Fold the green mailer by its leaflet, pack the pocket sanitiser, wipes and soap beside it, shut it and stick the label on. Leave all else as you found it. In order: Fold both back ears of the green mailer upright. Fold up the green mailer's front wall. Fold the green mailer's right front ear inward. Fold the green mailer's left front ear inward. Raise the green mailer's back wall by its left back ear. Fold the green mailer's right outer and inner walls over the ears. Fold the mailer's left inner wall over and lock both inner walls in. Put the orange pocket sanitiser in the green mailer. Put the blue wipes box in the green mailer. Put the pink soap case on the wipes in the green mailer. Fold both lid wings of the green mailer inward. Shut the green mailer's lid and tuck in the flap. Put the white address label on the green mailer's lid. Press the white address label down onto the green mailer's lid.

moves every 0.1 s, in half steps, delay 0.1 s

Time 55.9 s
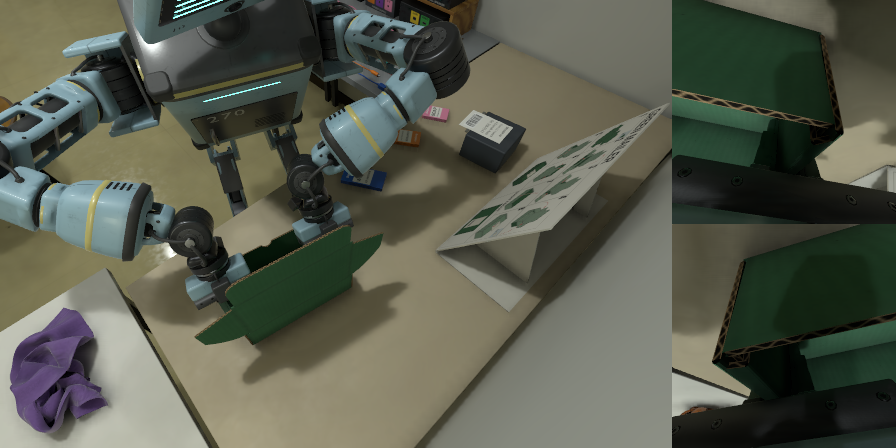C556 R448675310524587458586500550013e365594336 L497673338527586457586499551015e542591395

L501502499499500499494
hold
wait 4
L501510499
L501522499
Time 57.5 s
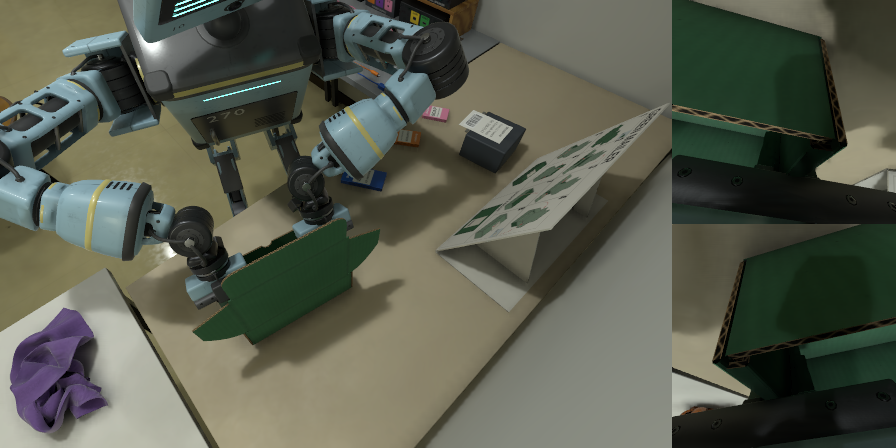C556 R448675310524588458586500550013e365594336 L497675339526588459586499552020e542592394

L504524496
L506502497493500493500
L506492497
L504492496
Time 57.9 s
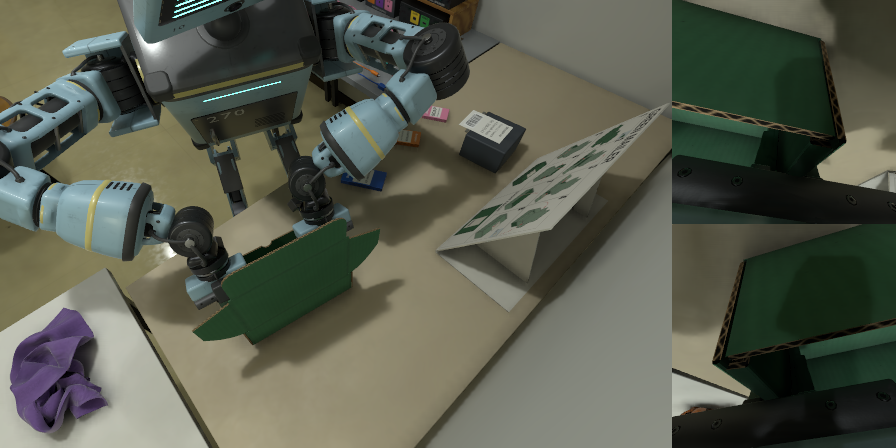C556 R448675310524588458586500550013e365594336 L497674339526587458586499552014e542592395

hold
hold
hold
hold
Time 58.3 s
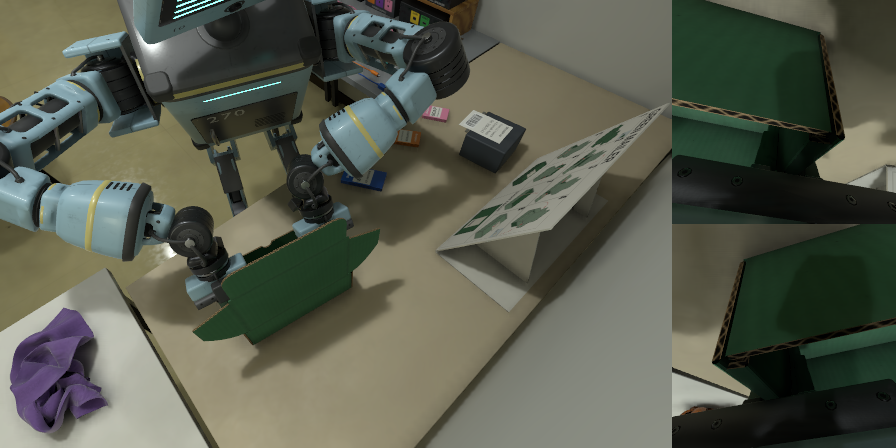C556 R448675310524587458586500550013e365594336 L498673338528586457586499552014e542591395

hold
L499498499
hold
hold
L500500500
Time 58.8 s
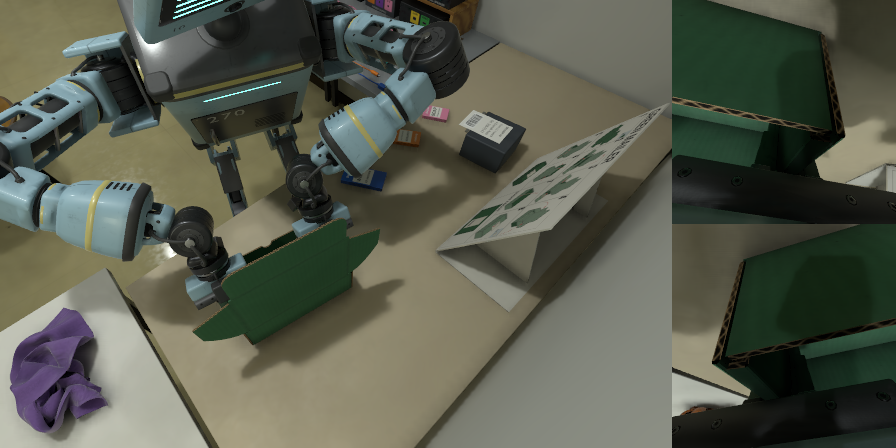C556 R448675310524587458586500550013e365594336 L497673338528586456586499552014e542591395

hold
R501504499500500500516 L500500500500500500517
R503502500499498499500 L503500503500500503500
R503492506494494497500 L503494506501498504500
R497460514 L497462511e506470514
R490424519e465478513 L490426519e500448520
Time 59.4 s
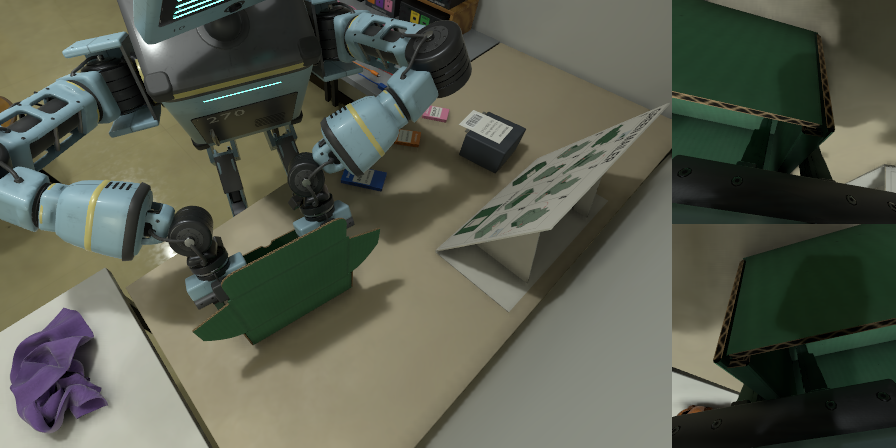C556 R449673310526587457585500552029e363592337 L498672339526586457585500552031e543589396

R486402520 L486404523e503440528
R486406520 L489406520e505448530
R493440513 L495442511
R499482504 L497482503
